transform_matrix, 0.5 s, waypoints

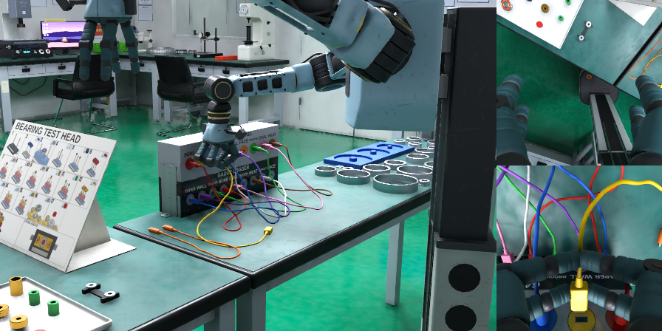R 473 -323 126, 2 0 -100, 48 88 1, 0, tips 19 -5 107, 19 6 108, -19 13 107, -19 -13 107. L 522 227 442, 0 0 -100, 0 -100 0, 112, tips 19 66 131, 19 -66 131, -19 -66 131, -19 66 131. Base. Camera 69 1251 538, 19 -95 -24, -98 -20 0
right matrix: -0.878 0.479 0.019 0.473 0.479 0.878 -0.004 -0.323 -0.019 0.005 -1.000 0.126; gripper: 0.000; thumb: 0.019 -0.005 0.107; index: 0.019 0.006 0.108; middle: -0.019 0.013 0.107; ring: -0.019 -0.013 0.107
left matrix: 1.000 0.001 -0.003 0.522 0.001 -1.000 0.000 0.227 -0.003 0.000 -1.000 0.442; gripper: 0.112; thumb: 0.019 0.066 0.131; index: 0.019 -0.066 0.131; middle: -0.019 -0.066 0.131; ring: -0.019 0.066 0.131
base: 0.000 0.000 0.000

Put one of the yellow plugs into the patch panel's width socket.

right matrix: -0.877 0.480 0.003 0.483 0.480 0.877 0.013 -0.325 0.004 0.013 -1.000 0.130; thumb: 0.019 0.009 0.094; index: 0.019 -0.015 0.085; middle: -0.019 -0.009 0.087; ring: -0.019 0.008 0.087
left matrix: 1.000 0.001 -0.002 0.522 0.001 -1.000 0.000 0.227 -0.002 0.000 -1.000 0.442
